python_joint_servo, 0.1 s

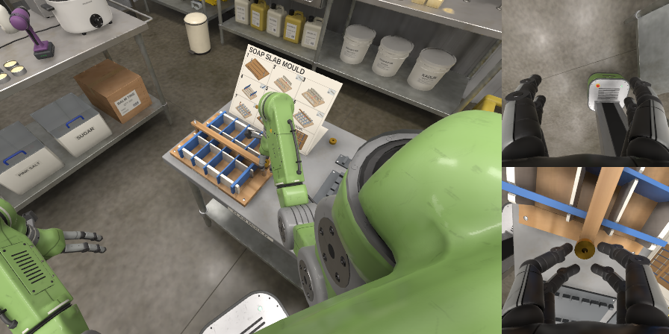R joints 23 0 36 81 109 160 136, 462 -362 91, -1 0 -100, 63 -77 0, 36, tips 18 -26 147, 18 26 147, -18 16 144, -18 -17 144. L joints 10 -17 71 60 118 151 -163, 477 268 128, 0 0 -100, 0 -100 0, 126, tips 18 74 147, 18 -74 147, -18 -74 147, -18 74 147. Torso joints 743. Base. Head -33 55. Camera 93 -40 770, 48 -31 -82, -55 -84 0
right.servo_j([0.405, -0.003, 0.628, 1.418, 1.901, 2.800, 2.380])
right.gripper.move(0.036)
right.move_thumb(0.018, -0.026, 0.147)
right.move_index(0.018, 0.026, 0.147)
right.move_middle(-0.018, 0.016, 0.144)
right.move_ring(-0.018, -0.017, 0.144)
left.servo_j([0.177, -0.296, 1.237, 1.045, 2.052, 2.630, -2.836])
left.gripper.move(0.126)
left.move_thumb(0.018, 0.074, 0.147)
left.move_index(0.018, -0.074, 0.147)
left.move_middle(-0.018, -0.074, 0.147)
left.move_ring(-0.018, 0.074, 0.147)
torso.move(0.743)
base.move(0.000, 0.000, 0.000)
head.move(-0.579, 0.964)

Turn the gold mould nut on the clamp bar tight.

right.servo_j([0.409, -0.016, 0.696, 1.337, 1.971, 2.719, 1.995])
right.gripper.move(0.039)
right.move_thumb(0.018, -0.027, 0.147)
right.move_index(0.018, 0.027, 0.147)
right.move_middle(-0.018, 0.026, 0.147)
right.move_ring(-0.018, -0.026, 0.147)
